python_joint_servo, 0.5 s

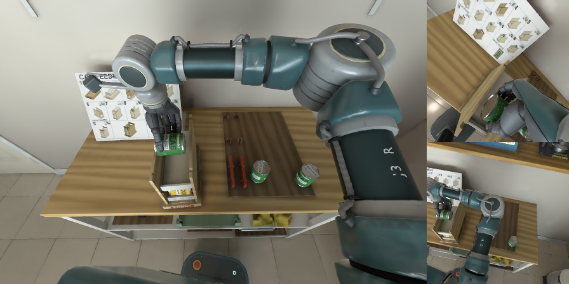R joints 105 -2 -92 92 96 -86 78, 386 199 1084, -45 -15 -88, 85 24 -47, 57, tips 16 11 125, 21 83 125, 4 83 126, -12 82 122, -27 79 109. Torso joints 730. Base. Head 9 52. Camera 128 12 1445, 61 10 -79, 16 -99 0
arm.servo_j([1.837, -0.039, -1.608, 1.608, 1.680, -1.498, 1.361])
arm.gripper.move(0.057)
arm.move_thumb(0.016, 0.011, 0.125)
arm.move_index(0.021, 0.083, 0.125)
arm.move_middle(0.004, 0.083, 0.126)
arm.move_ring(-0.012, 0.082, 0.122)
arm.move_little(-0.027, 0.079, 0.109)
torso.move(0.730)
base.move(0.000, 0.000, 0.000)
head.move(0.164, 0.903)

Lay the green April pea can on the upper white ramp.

arm.servo_j([1.633, -0.048, -1.622, 1.645, 1.470, -1.516, 1.392])
arm.gripper.move(0.042)
arm.move_thumb(0.016, 0.050, 0.115)
arm.move_index(0.021, 0.061, 0.122)
arm.move_middle(0.005, 0.069, 0.123)
arm.move_ring(-0.012, 0.076, 0.121)
torso.move(0.732)
